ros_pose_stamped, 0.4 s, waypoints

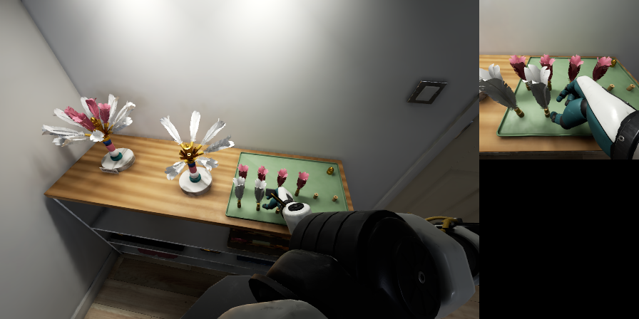R 260 -433 888, 54 16 -83, 29 -96 0, 14, tips 15 27 124, 15 67 125, 6 44 74, -10 40 66, -21 39 60. Base. Head -46 46. Camera 45 -63 1552, 49 -50 -72, -72 -70 0
pose: {position: {x: 0.2602, y: -0.4334, z: 0.8883}, orientation: {x: -0.946, y: -0.138, z: -0.291, w: 0.043}}
gripper: {position: 0.0135}
thumb: {thumb_x: 0.0150, thumb_y: 0.0268, thumb_z: 0.1244}
index: {index_x: 0.0152, index_y: 0.0671, index_z: 0.1250}
middle: {middle_x: 0.0065, middle_y: 0.0436, middle_z: 0.0742}
ring: {ring_x: -0.0096, ring_y: 0.0403, ring_z: 0.0657}
little: {little_x: -0.0211, little_y: 0.0387, little_z: 0.0600}
base: {forward: 0.0000, left: 0.0000, turn_left: 0.000}
head: {pan: -0.798, tilt: 0.801}

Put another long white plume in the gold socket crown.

pose: {position: {x: 0.2648, y: -0.4332, z: 0.8829}, orientation: {x: -0.946, y: -0.138, z: -0.291, w: 0.043}}
gripper: {position: 0.0134}
thumb: {thumb_x: 0.0150, thumb_y: 0.0279, thumb_z: 0.1244}
index: {index_x: 0.0150, index_y: 0.0668, index_z: 0.1250}
middle: {middle_x: 0.0062, middle_y: 0.0431, middle_z: 0.0738}
ring: {ring_x: -0.0096, ring_y: 0.0404, ring_z: 0.0652}
little: {little_x: -0.0209, little_y: 0.0386, little_z: 0.0600}
base: {forward: -0.0001, left: 0.0002, turn_left: 0.000}
